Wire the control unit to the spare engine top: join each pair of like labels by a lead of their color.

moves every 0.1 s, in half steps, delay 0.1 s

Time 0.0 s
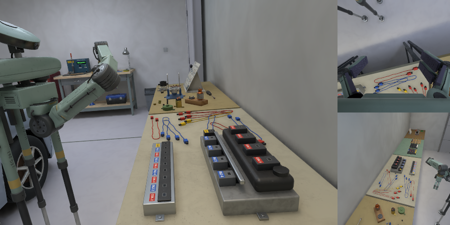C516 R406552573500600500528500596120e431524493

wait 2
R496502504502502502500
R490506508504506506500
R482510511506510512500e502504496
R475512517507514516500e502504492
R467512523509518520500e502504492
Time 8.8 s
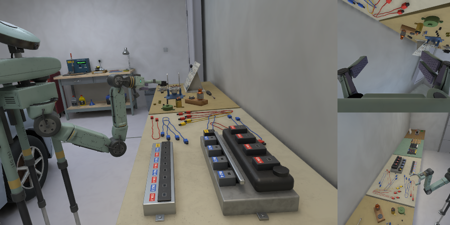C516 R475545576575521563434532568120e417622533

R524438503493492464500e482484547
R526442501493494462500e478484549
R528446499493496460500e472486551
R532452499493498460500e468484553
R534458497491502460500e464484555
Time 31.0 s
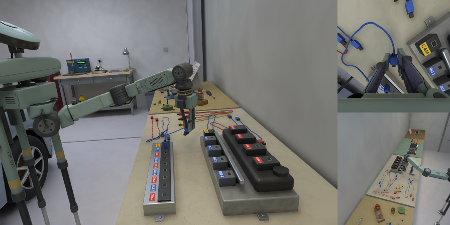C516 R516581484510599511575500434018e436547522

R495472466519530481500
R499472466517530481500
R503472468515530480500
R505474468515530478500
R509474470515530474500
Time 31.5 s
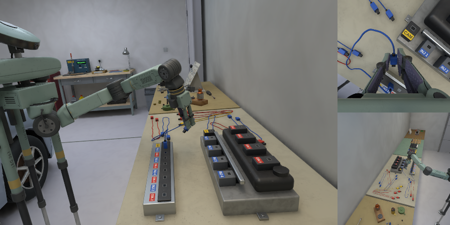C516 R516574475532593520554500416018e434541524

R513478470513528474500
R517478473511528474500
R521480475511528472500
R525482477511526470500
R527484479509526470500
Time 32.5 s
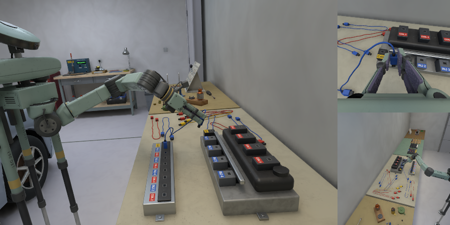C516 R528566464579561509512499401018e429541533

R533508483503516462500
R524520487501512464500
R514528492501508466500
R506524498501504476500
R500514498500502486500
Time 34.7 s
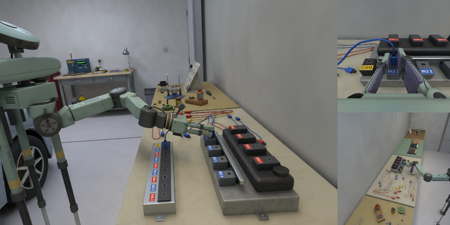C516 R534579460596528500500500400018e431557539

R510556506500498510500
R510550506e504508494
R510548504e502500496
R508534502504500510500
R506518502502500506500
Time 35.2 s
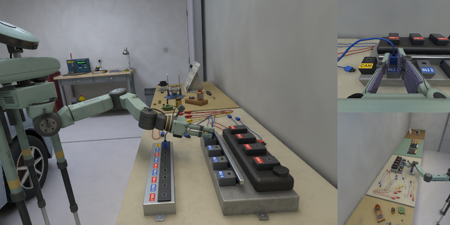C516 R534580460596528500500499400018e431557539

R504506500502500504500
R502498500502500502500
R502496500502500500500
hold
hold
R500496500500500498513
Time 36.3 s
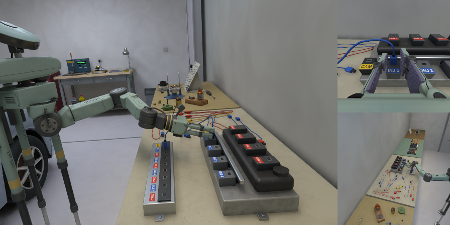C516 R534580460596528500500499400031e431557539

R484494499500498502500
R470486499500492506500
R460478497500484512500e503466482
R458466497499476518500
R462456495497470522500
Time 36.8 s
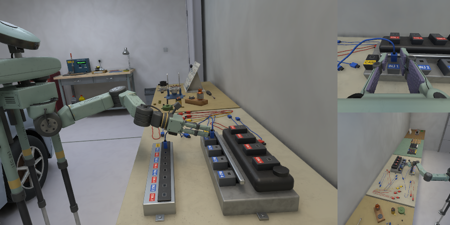C516 R527576460594533507508499400031e431551536

R470448495495468526500
R476442495495466526500
R484438497493466526500
R490438500491466524500
R492444514489468522500
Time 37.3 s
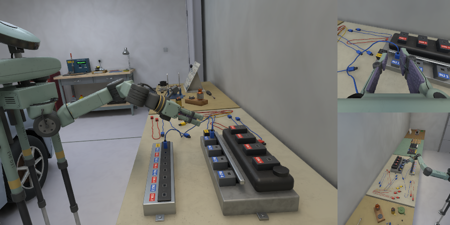C516 R521561459577555532539499408031e435541520

R489454528489468522500
R491468544489468522500
R490478552487466522500
R492490556485466520500
R492496558485468518500
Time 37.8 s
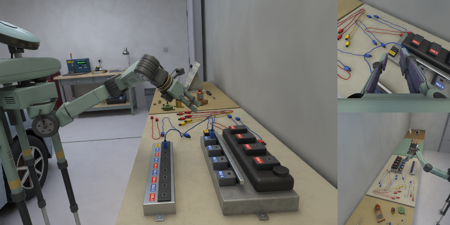C516 R518553470553573543564499423031e435536513

R492502558483468517500
R492504560481466517500
R492508560481468515500
R492510558482470513500
R492512558482468513500e496496508
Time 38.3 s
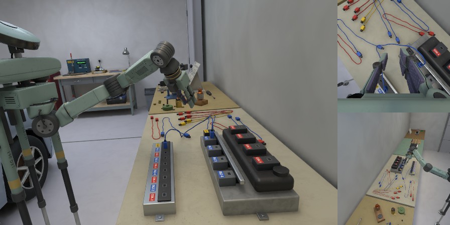C516 R516554485529586542583499444031e435537513

R492512560480466511500e492486512
R492512558480468509500e493490516
R492516560478468509500e493496522
R492522558476468509500e495502526
R492524556478468507500e495508528
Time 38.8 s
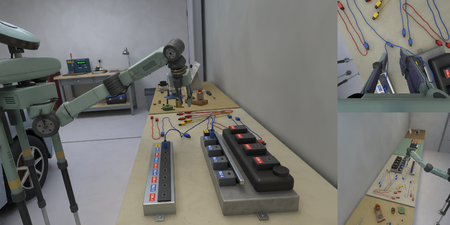C516 R514558500509595529596499471031e433535518

R490528556478468505500
R490532554476468503500
R492536550476468503500
R492540546476468501500e488522552
R495546540476468499500e482520557
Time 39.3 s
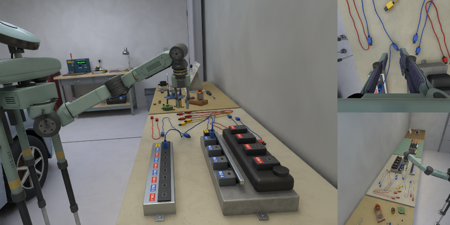C516 R512566513501599512600500497031e431540530

R493550538476468499500e478526561
R493554532474468497500e474526565
R495554524476468495500e466530567
R495556518476466493500e468540567
R498556512476468493500e468546561
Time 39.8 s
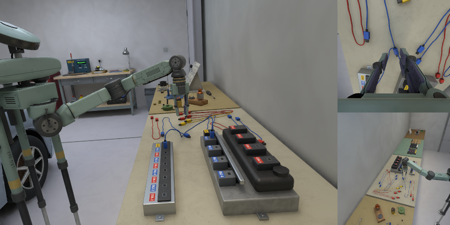C516 R510579521503600491596499526031e424548546

R498556510478470493500
R498548506480474491500
R498534502486482494500
R498520500492490496500
hold
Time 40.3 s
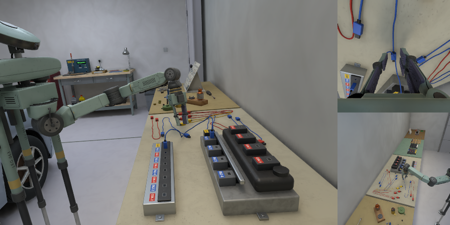C516 R510591522513596476588500548031e417557557

hold
hold
R498522502500500502497
R496542504500498502500
R498548502
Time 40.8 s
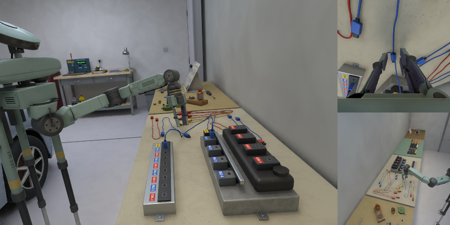C516 R509594523513596476588500548028e416560558

R500536498
R504524492
R506514488
R511506484
R511502482
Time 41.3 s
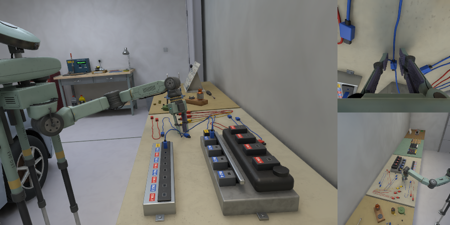C516 R510602521513596476587500549028e417563558

R511500482
R509502482
R509502482
R509500484
R506500492
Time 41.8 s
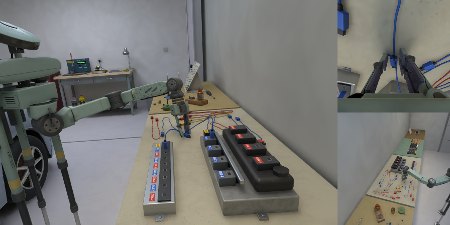C516 R513602516513596476587500549028e420562555

R502502500
hold
hold
hold
R494500508
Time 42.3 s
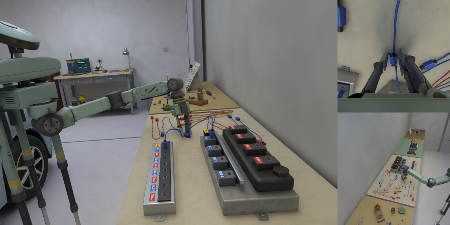C516 R513602516513596476587500549028e420562555

R489500516502500502500
R487502524508500504500
R485502526514498508500
R483502527518498511500
R485504528522500513500
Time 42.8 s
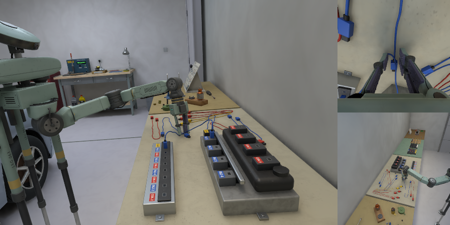C516 R509602522508599486587500550028e419560555

R487506524526500515500
R491508516526500513500
R496508510516500509500
R498508506508500504500
hold
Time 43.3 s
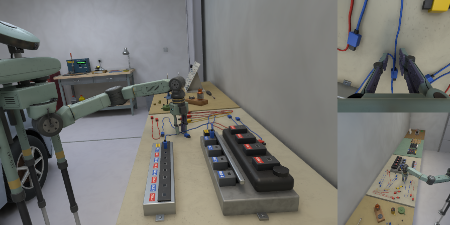C516 R508602525500600500587500550028e422556551

hold
R500508504502500500472
hold
hold
hold
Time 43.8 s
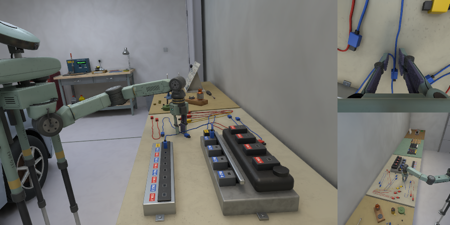C516 R507602525499600500587500550018e422556551

hold
hold
hold
hold
hold
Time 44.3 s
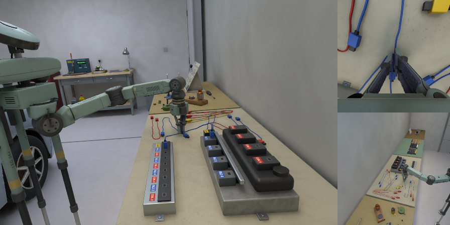C516 R508603525499600501587500550003e422556551

hold
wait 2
R498504506
R494504512
R487504524
R477502535
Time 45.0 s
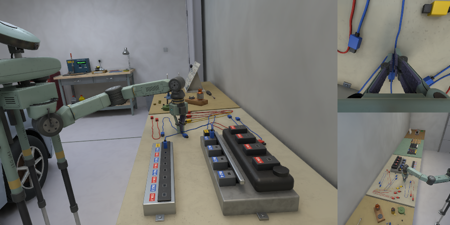C516 R506603527500600500587500549003e421556552

R473502543
R470502549
R476504549
R483508545
R489512542506498502500
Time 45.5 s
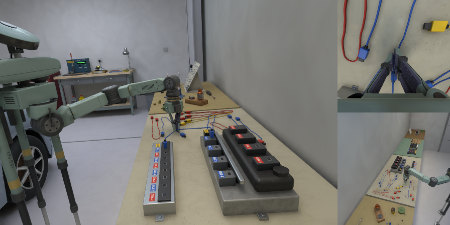C516 R501601531501600497588501548003e415555558

hold
R493514540
hold
hold
R497514534510496502521
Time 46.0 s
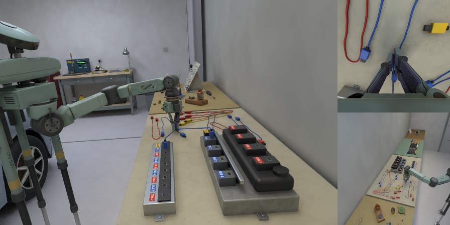C516 R500601531501600496588501548003e415556559

R501514526
R506502496
R507494482
R504486488
R502476498
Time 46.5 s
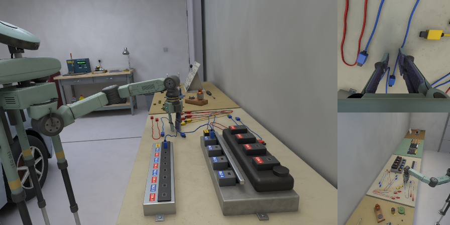C516 R501601534499600500587500550024e415555558

R498466506
R494468512
R493476516
R494484514
R496492508
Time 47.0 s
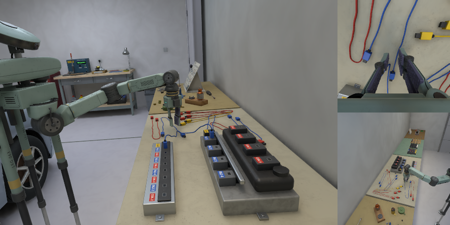C516 R500594536500600500587500550024e414551558

hold
hold
R508500492496504498503
R519500481490508494500
R533500461482514491500
R544500445478516489500
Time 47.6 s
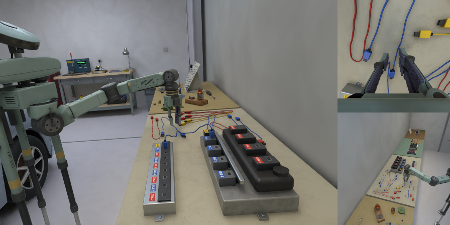C516 R502594534502600496589500546027e416553557

R548500440476518489500
R546498445476518489500
R533500461480514491500
R519502475486510494500
R508514488
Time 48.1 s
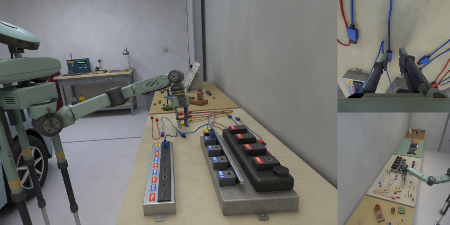C516 R513594521508597476594500533027e422557552

R504526496
R500528500
R496518500
R486506496
R480502495e489512516
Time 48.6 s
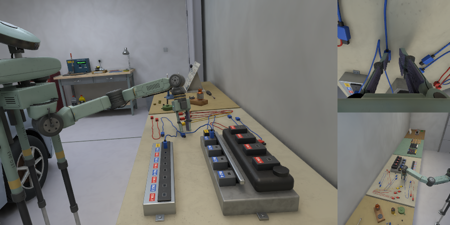C516 R513599520509596474595500532027e421560554

R480502495e487512516
R486506496
R492510498
R496514498
R500514500
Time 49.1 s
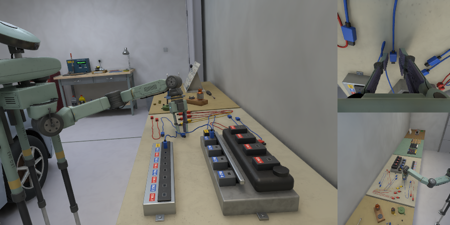C516 R509601519509596474595500532027e418563557

R500510500
R500506500
hold
hold
R500500500500500500473
hold
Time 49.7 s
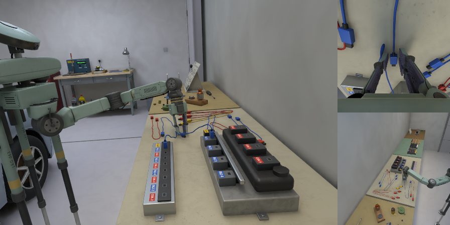C516 R509602519509596474595500532027e418563557

hold
hold
hold
hold
hold
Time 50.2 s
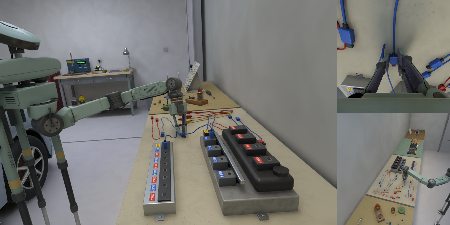C516 R509602519509596474595500532018e418563557

R500490500
R500476500
R500452500500506500500
R500434500502514502500
R502420498506526502500
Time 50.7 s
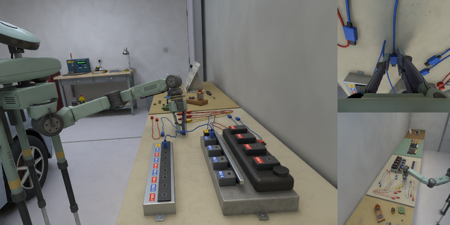C516 R509595519508596474596500529018e420558555

R502416498510534502500
R502414496512538500500
R502414494512538500500
R502416488514538500500
R503416480514540498500
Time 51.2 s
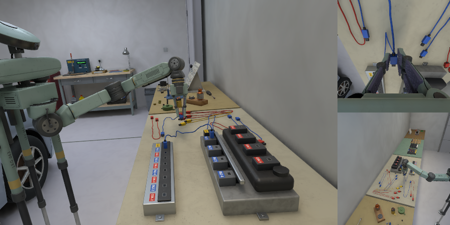C516 R509573518500598481600500499018e427544540

R503422466516538497500
R503432456516536497500
R506442438516538497500
R506456428516536495500
R507472420518536493500
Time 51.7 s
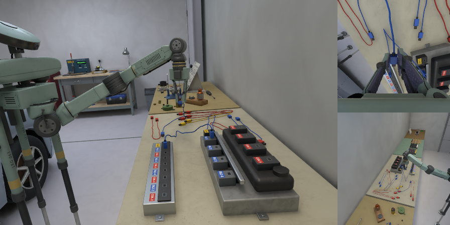C516 R510555506498600495594500465018e431532520

R505486416518536491500
R505502412516534489500
R505510414516532489500
R505514414516534487500
R505514414517534485500
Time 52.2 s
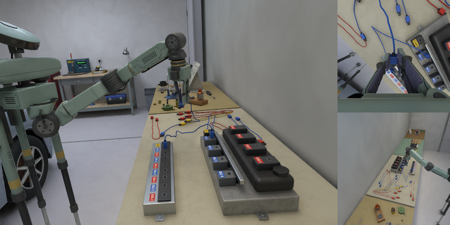C516 R512554484508599511578500438018e432531512

R507512414517532483500
R509508414517532481500
R513502414517532479500
R517496417515530476500
R523488419513528476500
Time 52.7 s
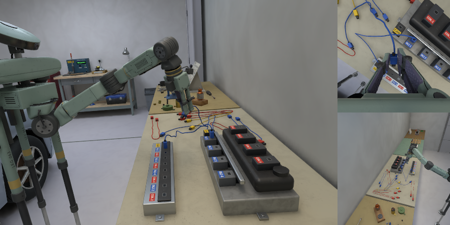C516 R514556462529593521557501418018e433529505

R527480425513528474500
R532466435513526472500e501496468
R536454447513526470500e503502474
R541446459511526468500e507506482
R547448468511524468500e506518492
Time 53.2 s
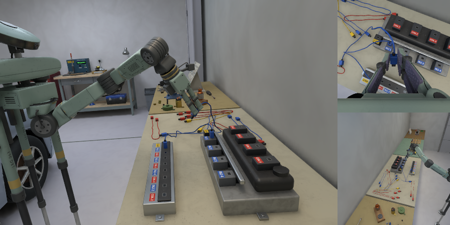C516 R523546444558579521533500406018e433529497

R551470470509522466500e514526500
R553502472507522466500e511524520
R543540481507522464500e508526554
R524570491507520464500
R510590498505518462500
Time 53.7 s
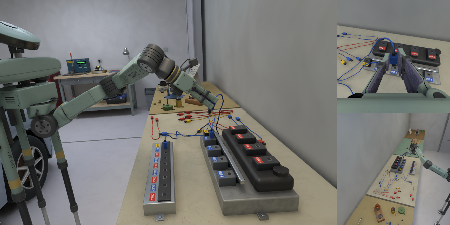C516 R534549438582556513515501401018e436536504

R504594500503518464500
R498588502501518466500
R498570500501514472500
R498550500501510480500
R498530500500504490500
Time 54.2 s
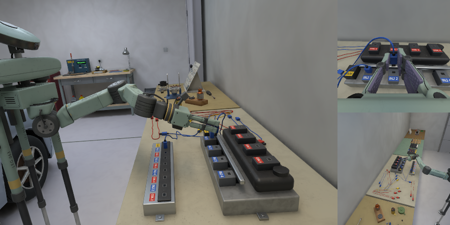C516 R534569438595531502502500400018e437547519

R498516502500502496500
hold
hold
hold
hold
R500510500500500498500
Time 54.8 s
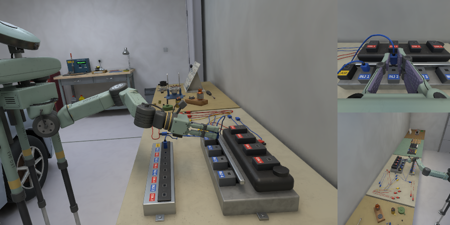C516 R534571438596529501501500400018e437548520

R500520500498500496500
R500524500
R500522500500500498500
R500518500
R500516500
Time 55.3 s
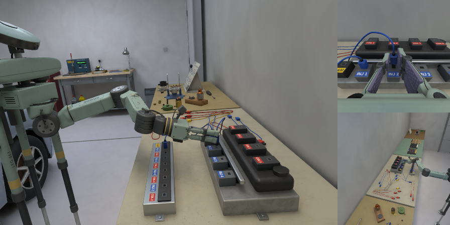C516 R534576438596527501501500400018e438552520

R502516500
R502520500500500502500
R504530502500500504500
R506540504500498506500
R508548506502498508500e504512494
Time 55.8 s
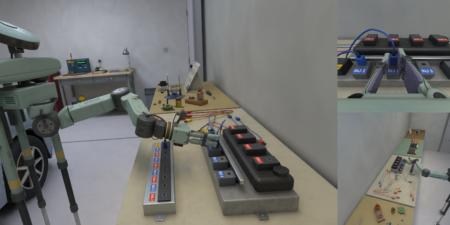C516 R534580438596528501501499400018e438555520

R512552506502498510500e502510498
R512552506
R512550506
R508534504504500508500
R506518502502500506500
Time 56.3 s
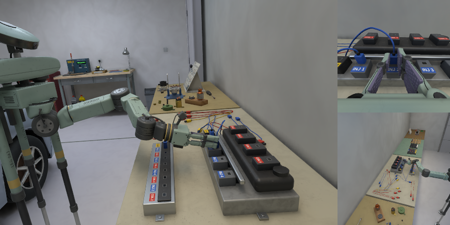C516 R534581438596526500501499400018e439555520

R504508500502500504500
R502498500502500502500
R502496500
hold
hold
